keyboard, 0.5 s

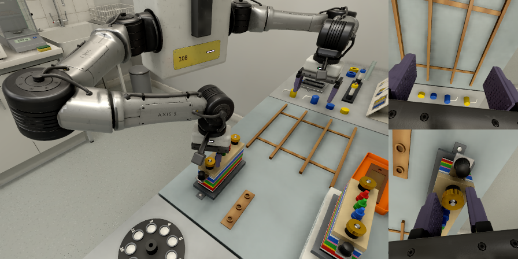R 44 438 432, 0 100 0, -99 0 16, 35. L 382 339 631, 0 100 0, -77 0 64, 94. Base. Camera 1418, 0 62 79, 100 0 0

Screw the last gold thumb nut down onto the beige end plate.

R> r1 q64
